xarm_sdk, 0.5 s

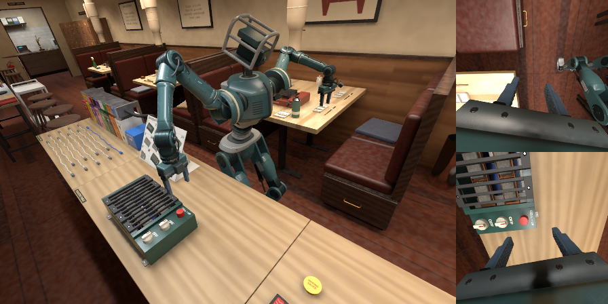R 132 -588 239, 2 0 -100, -11 99 0, 80. L 222 536 222, -1 1 -100, -26 -97 0, 52. Base. Camera 788 -909 814, -62 57 -54, 72 69 -9
right.set_servo_cartesian([131.7, -587.7, 239.1, 179.9, 1.2, -173.7])
right.set_gripper_position(617)
left.set_servo_cartesian([222.3, 536.0, 222.3, -179.8, 0.4, -14.9])
left.set_gripper_position(402)
base.move(0.0, 0.0, 0.0)

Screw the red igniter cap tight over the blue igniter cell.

right.set_servo_cartesian([130.5, -586.5, 248.7, 180.5, 0.8, -173.7])
left.set_servo_cartesian([222.6, 536.1, 221.9, -179.8, 0.4, -14.9])
